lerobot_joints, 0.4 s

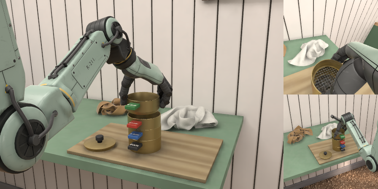R joints -2 2 117 -16 -79 58, 606 -4 172, 32 27 -91, 65 -76 0, 97, tips 20 0 149, 27 115 149, 5 117 150, -16 111 146. Torso joints 748. Camera -140 -343 397, 88 40 -25, 41 -91 -2
{"j1.pos": -2.4, "j2.pos": 1.8, "j3.pos": 117.4, "j4.pos": -15.8, "j5.pos": -79.0, "j6.pos": 57.8, "grip.pos": 84, "thumb_x.pos": 19.6, "thumb_y.pos": -0.3, "thumb_z.pos": 148.7, "index_x.pos": 26.9, "index_y.pos": 115.5, "index_z.pos": 149.3, "middle_x.pos": 4.6, "middle_y.pos": 116.6, "middle_z.pos": 149.7, "ring_x.pos": -16.2, "ring_y.pos": 110.9, "ring_z.pos": 145.7, "t1.pos": 747.9}

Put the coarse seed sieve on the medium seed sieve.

{"j1.pos": -1.9, "j2.pos": 1.9, "j3.pos": 116.9, "j4.pos": -15.5, "j5.pos": -78.5, "j6.pos": 57.4, "grip.pos": 71, "thumb_x.pos": 20.6, "thumb_y.pos": 18.4, "thumb_z.pos": 149.6, "index_x.pos": 26.5, "index_y.pos": 101.4, "index_z.pos": 150.5, "middle_x.pos": 4.8, "middle_y.pos": 111.6, "middle_z.pos": 149.9, "ring_x.pos": -16.3, "ring_y.pos": 111.1, "ring_z.pos": 145.8, "t1.pos": 748.0}
